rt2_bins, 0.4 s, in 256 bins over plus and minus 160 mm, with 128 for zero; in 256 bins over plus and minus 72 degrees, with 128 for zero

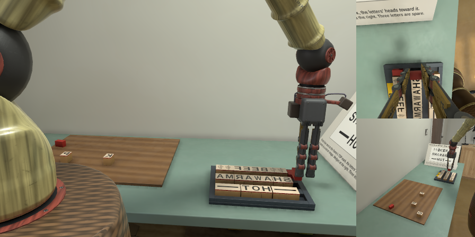R 301 -616 74, -1 1 -100, -96 26 1, 32. Base. Camera -392 -195 386, 96 -14 -25, -14 -99 0

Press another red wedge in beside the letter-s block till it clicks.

0 128 129 114 128 128 127 210 128 128 128
